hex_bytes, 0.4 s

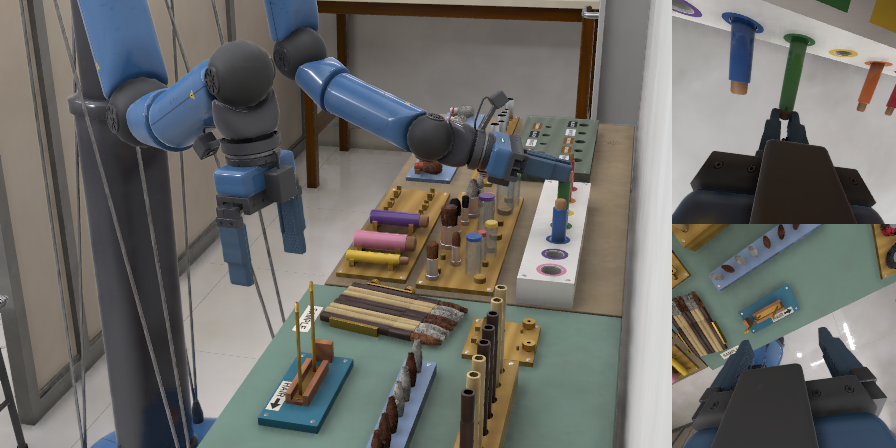R -92 505 1087, 10 99 -7, -56 0 -83, 94. L 357 571 1549, 97 24 -11, 11 0 99, 14. Base. Camera 704, -1 39 92, 100 2 0

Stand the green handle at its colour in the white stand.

80080080080080080000089E7FF82A800800800FF7800800800
